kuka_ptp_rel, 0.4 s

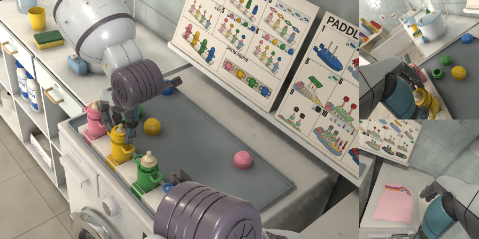R joints 104 65 -72 103 -113 72 -142, 769 -378 303, 0 0 -100, 100 0 0, 119, tips 21 -14 152, 30 130 154, 6 130 154. L joints 124 31 -120 101 -85 101 -2, 655 189 122, 2 -2 -100, 38 -93 3, 41, tips 23 -25 153, 34 -87 154, 9 -87 154. Torso joints 492. Camera 531 -653 912, 23 71 -66, 96 -26 6

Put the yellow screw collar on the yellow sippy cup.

R: PTP_REL {A1 0.30, A2 -0.04, A3 0.15, A4 0.01, A5 0.08, A6 0.22, A7 -0.04}
L: PTP_REL {A1 5.22, A2 5.26, A3 -5.62, A4 14.30, A5 -25.34, A6 -12.00, A7 -32.88}
L: GRIP(26.2)
L: SET_thumb({thumb_x -1.6, thumb_y 0.2, thumb_z -0.7})
L: SET_middle({middle_x 0.0, middle_y -1.4, middle_z -0.3})
SET_torso({t1 -1.8})
